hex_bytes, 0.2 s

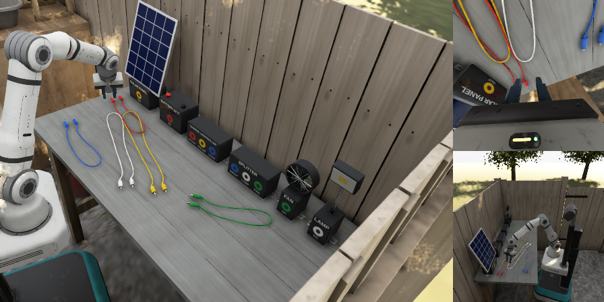R -410 882 1340, -12 94 32, -94 -1 -33, 30. Base. Camera 986, 7 65 76, 99 -11 0

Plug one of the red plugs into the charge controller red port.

55A7EA91075178B644B99800800800
